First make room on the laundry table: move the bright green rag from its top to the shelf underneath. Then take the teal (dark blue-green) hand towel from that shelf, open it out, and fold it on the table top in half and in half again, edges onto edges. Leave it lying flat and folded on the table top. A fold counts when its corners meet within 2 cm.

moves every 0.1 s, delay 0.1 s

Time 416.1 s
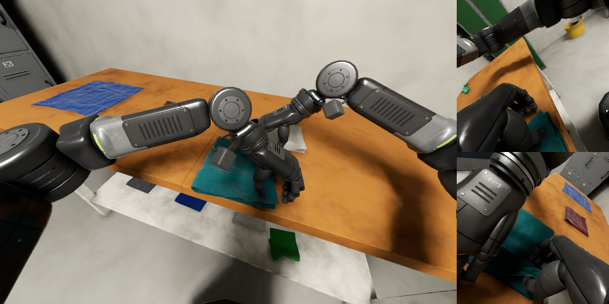C544 R533574331501599489403503523031t515527625i521572626m504575625r488569621l473571609e614546286 L531577297508599493404510525036t515479624i521428625m504427625r487427621l473426610e432545288 E490530

R510500496
R509502496l500503500
R508504496
R506504497
R505504498 Lt500501500
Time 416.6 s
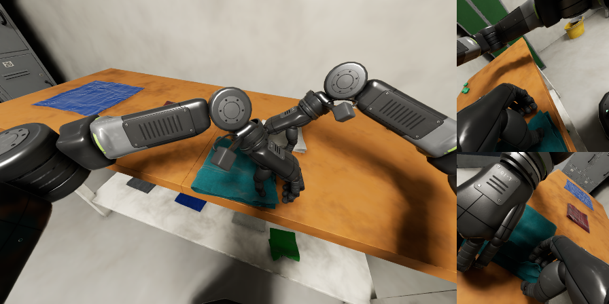C544 R538575329503599489403506523039t515520625i521574626m504574625r488574621l473577609e616546283 L531577297508599493404510525035t515478624i521428625m504427625r487427621l473426610e432545288 E490530

R503504498
R501504498
R500503499
Re500498500
R500501499
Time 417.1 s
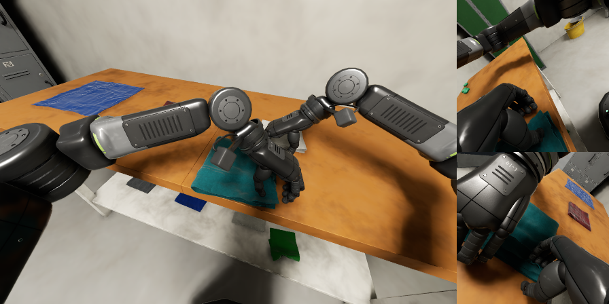C544 R539577329503599489403505523039t515520625i521574626m504574625r488574621l473577609e618547282 L531577297509599493404510525036t515479624i521428625m504427625r487427621l473426610e432545288 E490530

R500501499
Rm500501501 Lt500501501
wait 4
Rm500501501
Lt501501500
hold
hold
R500498499
R500494499 Lt500502499
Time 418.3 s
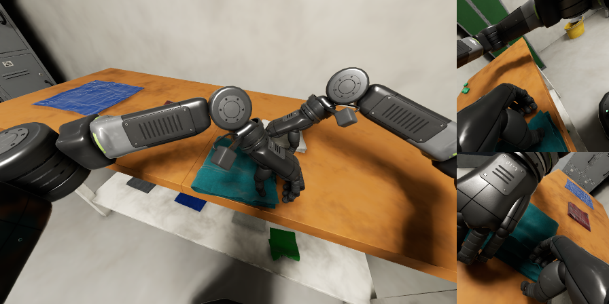C544 R539577329502599489403505523039t515519625i521574626m504574625r488574621l473577609e618546282 L531577297508599493404510525036t515478625i521428625m504427625r487427621l473426610e432545288 E490530

R501493499m500502501
R503493498m500501500 L499500498
R504496497m500499500
R504500497m500499499
R504503498 Lt500501501
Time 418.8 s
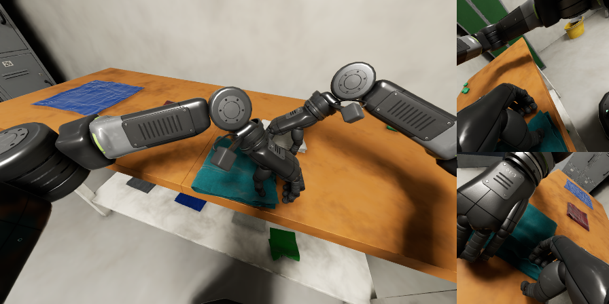C544 R541575328503599489403505523040t515519625i521574626m504575626r488574621l473577609e618546281 L531577297508599493404510525037t515479624i521428625m504427625r487427621l473426610e431545288 E490530

R502505498
R500504498
R500503499 L499499499
L499496499
R500501499499500500500m500500501 L499492499t501500500
